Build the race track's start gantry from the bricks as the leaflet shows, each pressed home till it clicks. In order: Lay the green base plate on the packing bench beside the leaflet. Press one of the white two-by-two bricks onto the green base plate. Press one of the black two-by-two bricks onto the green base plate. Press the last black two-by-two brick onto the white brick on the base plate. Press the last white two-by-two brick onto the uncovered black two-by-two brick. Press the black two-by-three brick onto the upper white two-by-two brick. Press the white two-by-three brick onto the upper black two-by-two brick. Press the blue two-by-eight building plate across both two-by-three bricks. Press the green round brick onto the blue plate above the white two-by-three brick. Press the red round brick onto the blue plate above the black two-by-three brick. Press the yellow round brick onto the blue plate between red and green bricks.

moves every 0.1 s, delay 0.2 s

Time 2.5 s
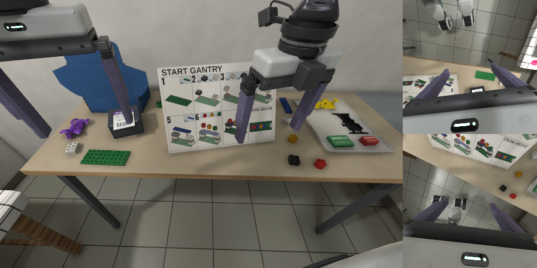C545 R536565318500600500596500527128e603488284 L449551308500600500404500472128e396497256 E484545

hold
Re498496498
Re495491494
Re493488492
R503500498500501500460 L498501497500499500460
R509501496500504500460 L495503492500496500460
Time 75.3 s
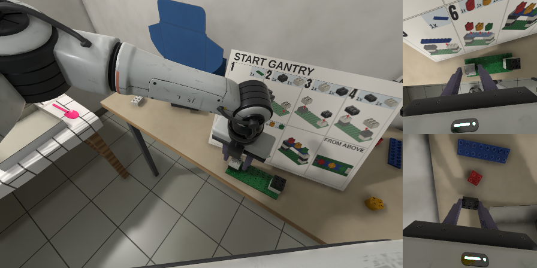C552 R635609347487599510444501417046e629539267 L525613313508599515586500448048e449522296 E494552

R486459466499486501500 L501492500
R486459466499486500500 L499484501e498487498
R486459466499486500500 L492477506
R486459466499486501500 L484474513501499499500
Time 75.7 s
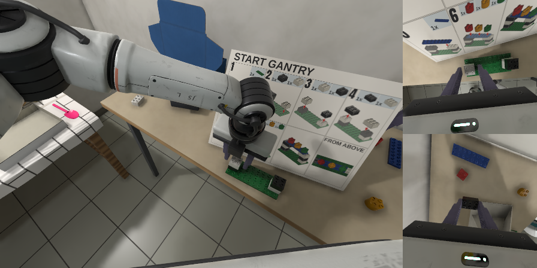C552 R629589331486599507464501407046e635534254 L525608314509598515586501448048e449519296 E494552

R486460467498486501500 L472480524502498499500
R487461468498486500500 L462490532503498498500
R488465472499487500500 L458499535504497498500
R488471476499489501500 L458504535504497498500
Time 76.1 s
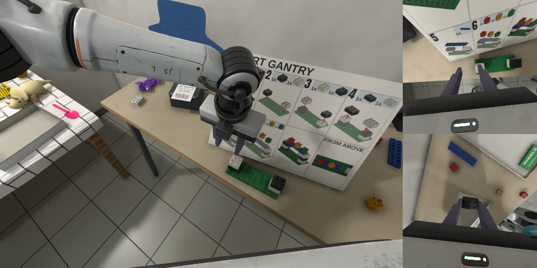C552 R624572317486599503484501401046e636532245 L512601325511598519587500451048e437515295 E494552

R484481482499490501500 L459505535504497498500
R479490487499490500500 L458505536504497498500
R468501492499488500500 L458505535504497498500
R458509496500486501500 L458505535504497498500
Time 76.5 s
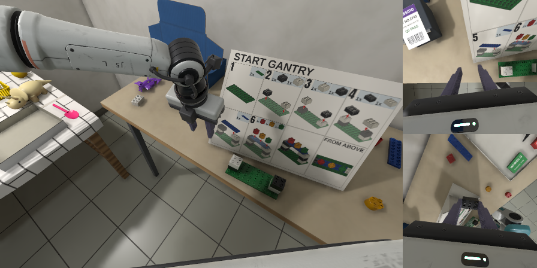C552 R617565310485599501498500400046e637531243 L496603339512596524589500454048e421517293 E494552

R452515498500485501500 L458505535505496498500
R450517498500484501500 L458504536505496498500
R449518499499483501500 L458505535504497498500
R449519500499483501500e495500524 L458505535505497498500e483507493
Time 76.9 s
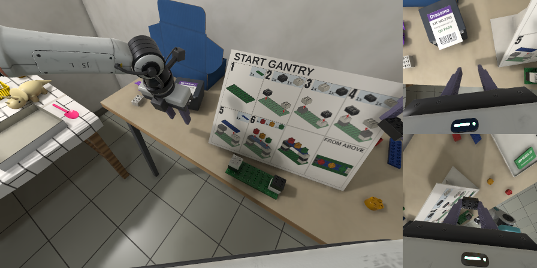C552 R595571309486599497524500403046e636532247 L475605356514594532591500459048e409521290 E494552

R449520500500483501500 L459504535505497498500
R450519501501484501500 L458504535505497498500
R451521502500484501500 L458505535505497498500
R451521503499483501500 L458505535505497499500
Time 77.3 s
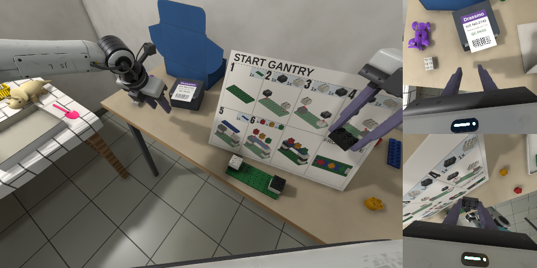C552 R575579309487599493545500411046e633533259 L459607369516591538593500463048e402526288 E494552

R451522503500483501500e481504538 L461504534505497499500
R451522503500484501500e477505538 L463503531505496498500e499509500
R452522504500484501500 L469502526505496498500e500510501
R453523504500484501500 L475502522504497499500
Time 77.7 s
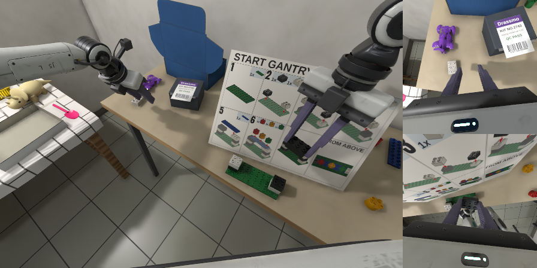C552 R553589310488599489566499425046e624535277 L441609384516588545594499467048e401532287 E494552

R456522504500486501500 L482503515503498500500
R460519504501487501500 L488500510
R468518503501489501500 L495500505501499500500
R476517502500492501500 L499500502
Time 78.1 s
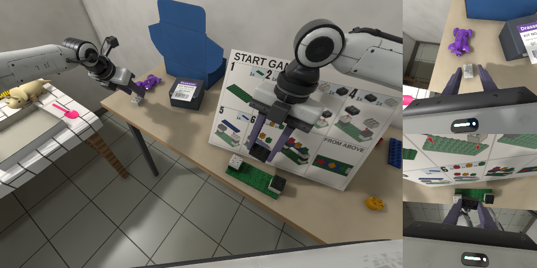C552 R534598311491599486581499441046e609540292 L432610391516586549595500470048e402535287 E494552

R486515501500496500500 L501500500501500500500
R495512501
R499507500
hold
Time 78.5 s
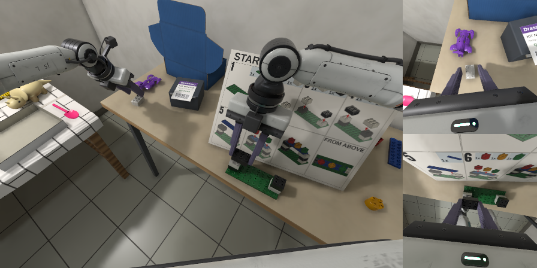C552 R527605312492599486585499448046e603544296 L432610391516585550596500470048e401535287 E494552

R500500500
R500499500500499500500
hold
R500500500
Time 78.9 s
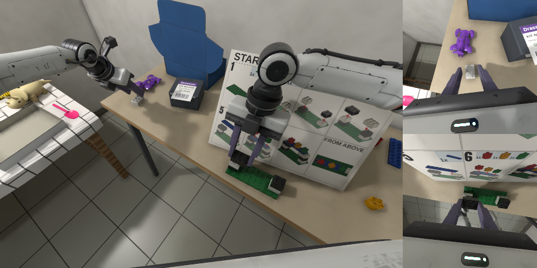C552 R527605312492599486586500448046e603544296 L432610391515585550596500470048e401535287 E494552

hold
R499502500
R499503501
R499503501
hold
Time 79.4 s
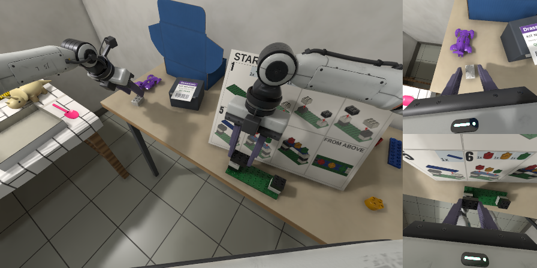C552 R527606312492599486586500448046e603544296 L432610391515585550596500470048e401535287 E494552

hold
hold
R500502500
R500504500
R500506500
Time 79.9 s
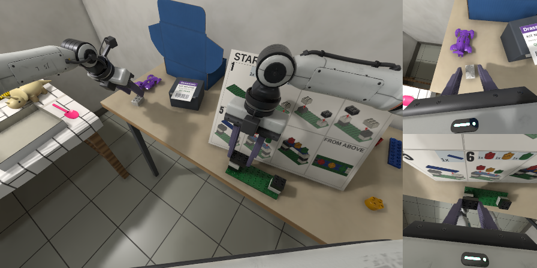C552 R527607312492599486586500448046e603545296 L432610391515585550596500470048e401535287 E494552

R500508500 L500501500
R500510500e502500499 L499506501500503500500
R501510500 L499512501500505500500
R501510500 L499516501500504500500
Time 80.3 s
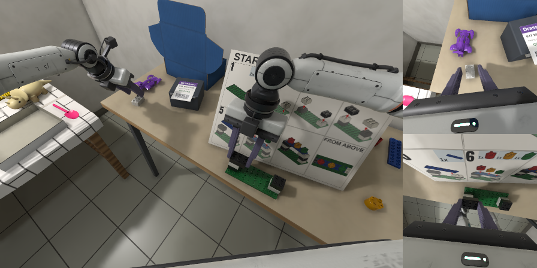C552 R526608312491599486586500448046e603545296 L432611391516585550595500469048e401536288 E494552

R500509500 L500517501
R500505500 L500514501
R500501500 L500510501
L500505501
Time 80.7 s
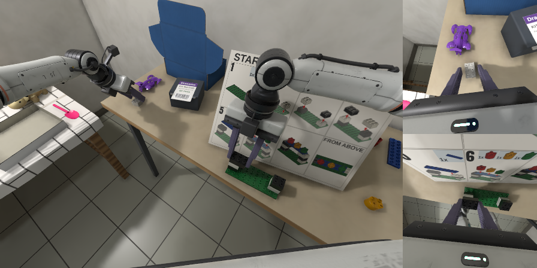C552 R527608312491599486586500448046e603544296 L432617391518585549594500465048e403540288 E494552

R500500500
hold
L500500500500500500468
hold
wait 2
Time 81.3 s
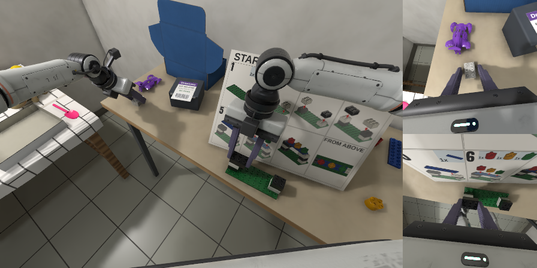C552 R527608312492599486586500448046e603544296 L432618392518585549594500465048e403541288 E494552

hold
hold
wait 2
R500500499500500500518 L499492500
L501484498
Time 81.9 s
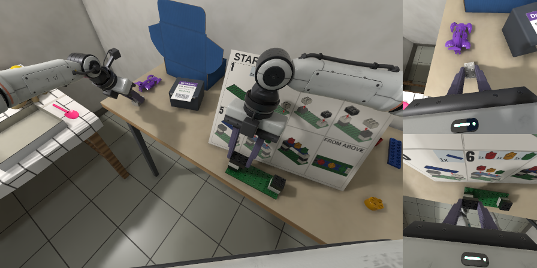C552 R527608312492599486586500448046e603544296 L432618391518585549594500465030e403541288 E494552

L509479489500503500500
L518478479500506500500
L525482469499510500500
R500499500 L532488462499514500500
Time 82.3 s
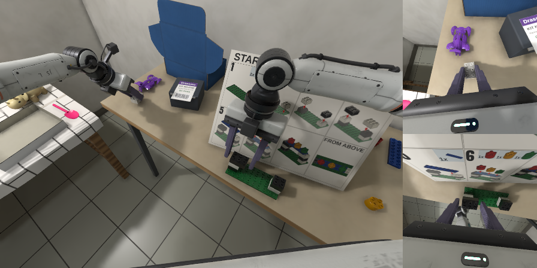C552 R527608312492599486586500448064e603544296 L434612388519585549593500463030e398535285 E494552

R501493500 L535494459499516500500
R503486500500500500484 L535496458499517500500
R511483498 L535497457499518499500
R520484497500501500500 L535496458500519499500e491495492
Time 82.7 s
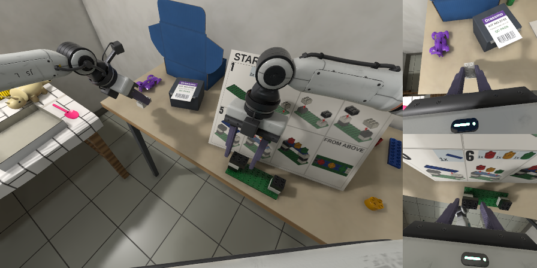C552 R527606312492599486586500448064e603543296 L448607372528585544583501445030e390531280 E494552

R532486495501501500500 L535496458500519500500
R543487492501501499500 L535497458499518500500
R549488490501502499500 L536497458499518500500
R551489491501502499500 L536497459499518500500
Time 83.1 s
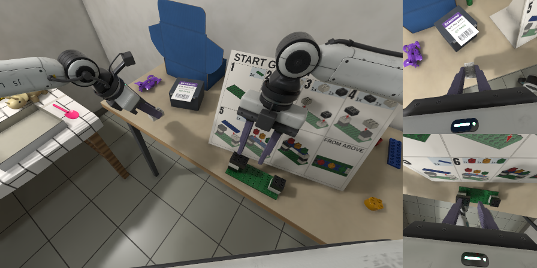C552 R538599310491599487585501448048e614540287 L463605353539585534565501424030e387530277 E494552

R552490491501501498500 L536497460500518499500
R552491491501501498500 L537496460500518499500
R552492491 L537496460499517500500
R552493490501501499500 L538497461499517500500e513497511
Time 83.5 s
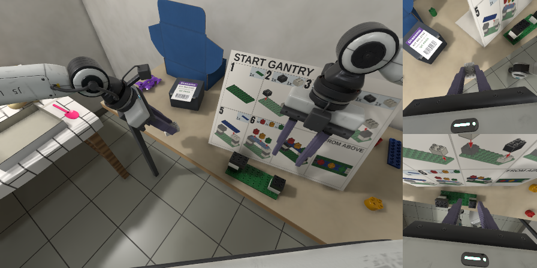C552 R560595306493599490584501446048e628537269 L479604336547585523542501409030e388530278 E494552

R552494490501501498500 L538497462500518500500e517496513
R552496491501501498500 L538496462500518500500
R553497492501501499500 L539496464499518500500
R553497491501502499500 L541496465499518499500
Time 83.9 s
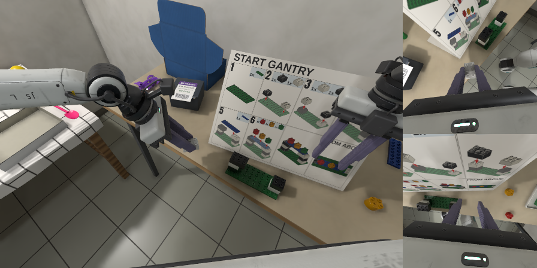C552 R583591302494599491583500444048e636533248 L496602319551585509517501401030e395528283 E494552

R553498491501502498500 L541497467500517499500
R552499492501501498500 L542497468500517500500
R548501495501501498500 L543496470500518500500
R544503500e501502485 L544496473500518500500
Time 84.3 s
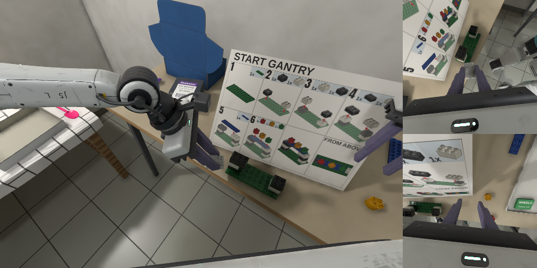C552 R609590298495600494582500442048e638530232 L516600302552585493487500401030e409529291 E494552

R543508509501501498500 L547496480500517499500
R544513517502501498500 L548497487500517499500
R544518523 L546499500500515500500
R541521528502501498500 L541501511500512500500
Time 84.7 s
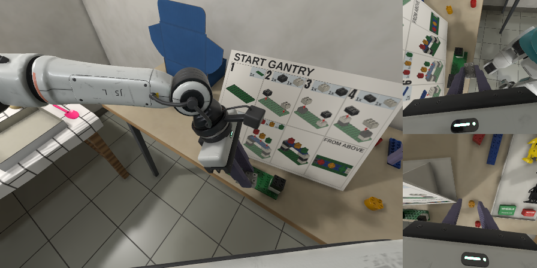C552 R629594301496600495581500441048e638531229 L537599292548585479460500408030e430533297 E494552

R539523530 L531506514500508499500
R538523530502501498500 L521512512
R536521530 L510514507501501499500
R532520528502500498500 L503513502
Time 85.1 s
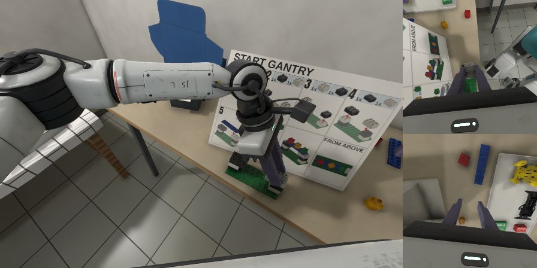C552 R644602312497600497580500440048e637533241 L550600296545585472449499414030e448538297 E494552

R526518524502500498500 L500508501
R521515520502501498500
R515510515
R509507510
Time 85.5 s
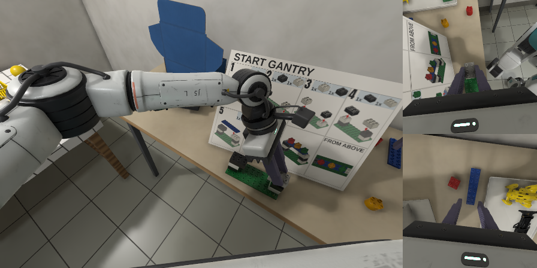C552 R658610322499600499580500440048e635536253 L552605298545585473448500415030e449540297 E494552

R504504505
hold
hold
hold
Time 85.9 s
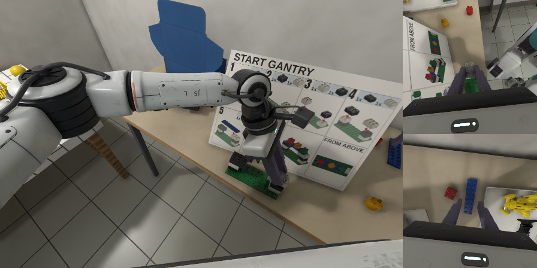C552 R661613326500600500579500439048e634537257 L552605298545585473448500414030e449540297 E494552

L500502500
L500503499
hold
L500501500
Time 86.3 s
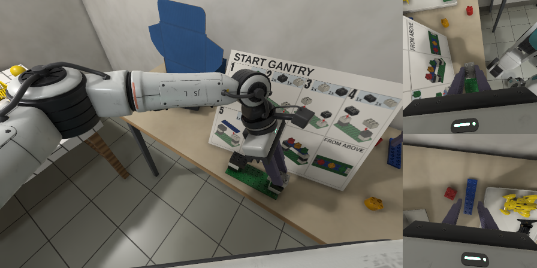C552 R661613326500600500579500439048e634537257 L552605297545585473448500414030e449540297 E494552

hold
hold
L500500499
hold
hold
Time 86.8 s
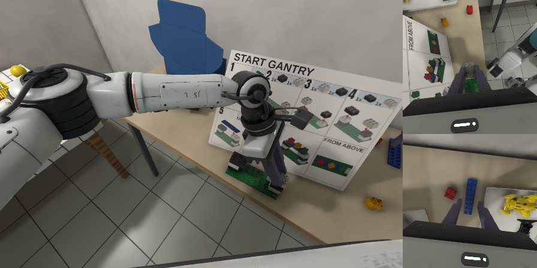C552 R661613326500600500579500439048e634537257 L552606297545585473448500414030e449540297 E494552

hold
L500502500
L500505500
L500507500
L500508500
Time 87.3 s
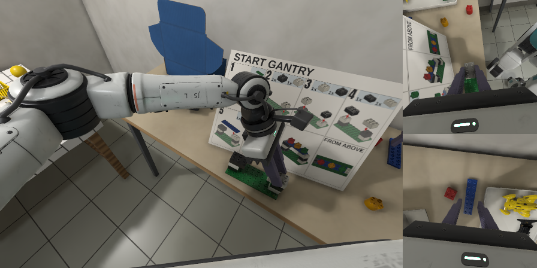C552 R661613326500600500579500439048e634537257 L552607297545585473448500414030e449541297 E494552

L500510500500500501500
L500511500
hold
R501501501
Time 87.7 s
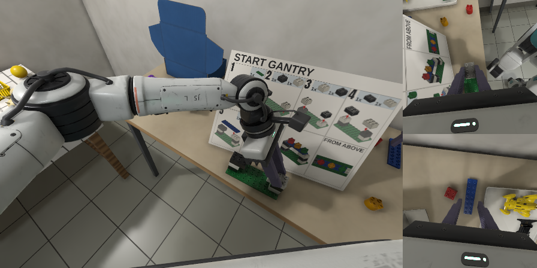C552 R661613326500600500579500439048e634537257 L552607298546585473448500414030e449542297 E494552

L499506500
L499502500
L499501500
hold
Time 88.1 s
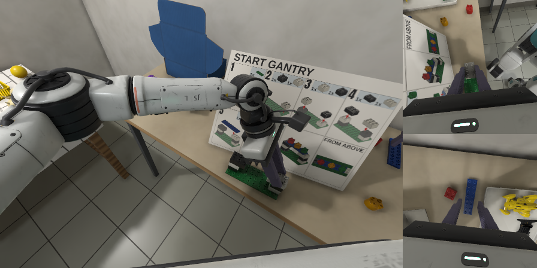C552 R661613326500600500579500439048e634537257 L552607297545585473448500414030e449541297 E494552

hold
L500501500
R500501500
R502506503
R503512505
R502515504500499500500
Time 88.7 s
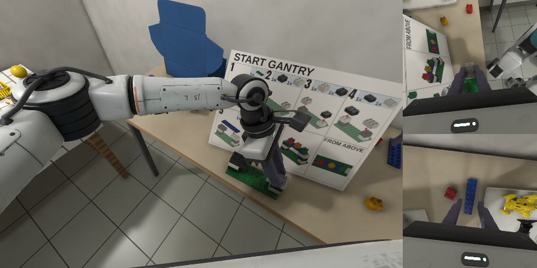C552 R662614327500600500579500439048e633537258 L552607297545585473448500414030e449541297 E494552

R501516502
R500514500
R500510500
R500505500
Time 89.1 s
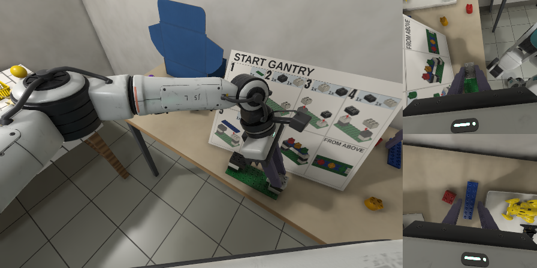C552 R662619328500600500580500440048e632539260 L552607297545585473448500414030e449541297 E494552

hold
hold
R500500500500500500468
hold
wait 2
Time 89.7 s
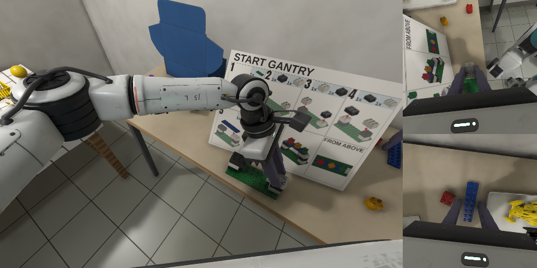C552 R662621328500600500580500440048e632540260 L552607297545585473448500414030e449541297 E494552

hold
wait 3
L500501500500500501518
hold
hold
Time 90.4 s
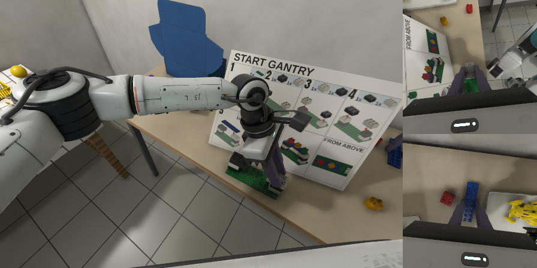C552 R662621327500600500580500440030e632540260 L552607297545585473448500414030e449541297 E494552

hold
R500496501 L500496500
R500488501 L500489500
R500478500500499500500 L497483501
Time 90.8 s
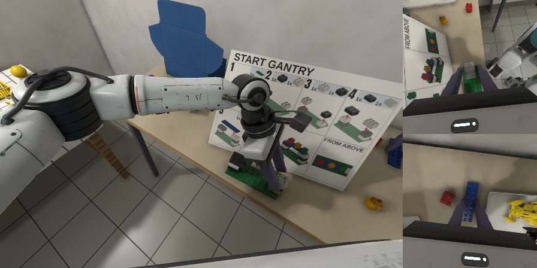C552 R662621327500600500580500440030e632540260 L551608297544585473448499414048e449541297 E494552

R500467499500497500500 L492480502501498501500
R497459497500494500500 L486482504502495503500e487478502
R492453494500490500500 L480486507503491506500
R485453488500487500500 L477489508504488508500
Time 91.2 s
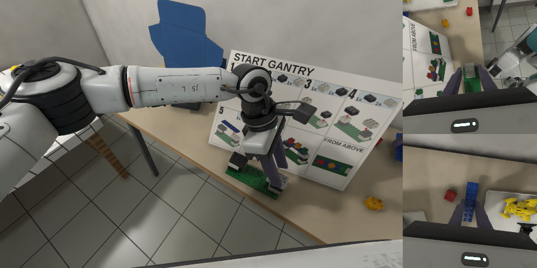C552 R662608327500600500583500444030e633537257 L548600298544587476452500413048e446535297 E494552

R476458482499486500500 L475491508504487508500
R469466476499486500500 L475491508503487509500
R463475472499486501500e506499469 L474492508502487509500
R460483470499486502500e505500469 L474492508502487509500
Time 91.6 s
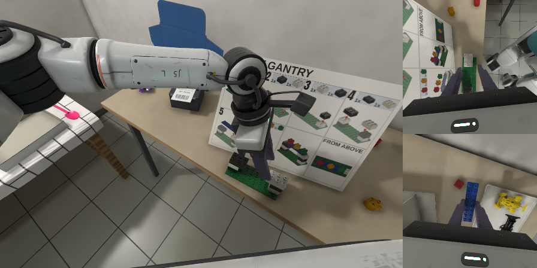C552 R652590320501600500592499462030e636533247 L538596302536593488469500405048e440524297 E494552

R458487469499486502500e504500470 L473492508502487510500
R457489468499486501500e502500471 L474491508502487510500
R457490467499486501500e501502474 L474492507501487510500
R457490468499486502500 L473492507500487510500
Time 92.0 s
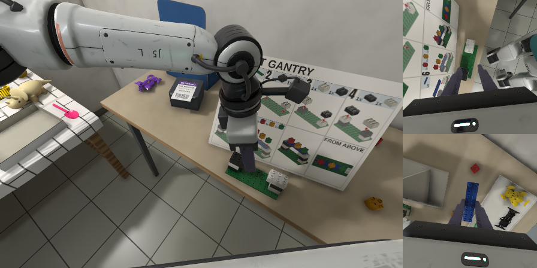C552 R637582308501600501598499480030e638532233 L527592305526597497486500401048e437514295 E494552

R457490468499486502500 L473492506500487510500
R457489469499486501500 L474492506500487510500
R456489469499485501500 L474492506499487509500e500486495
R454492472499485501500 L478493505498489508500e500488495
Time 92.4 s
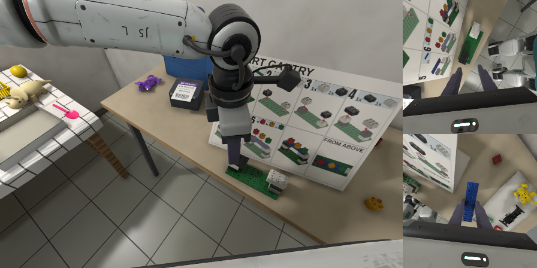C552 R619578294501600501600499501030e637533223 L516588308511599501507500400048e435507293 E494552

R451494478499486502500e500496503 L484495503499492506500e502494498
R449499487499486502500e502494518 L490497502500495504500e500495498
R447504498499486501500 L496499501500498502500
R448509510499486501500
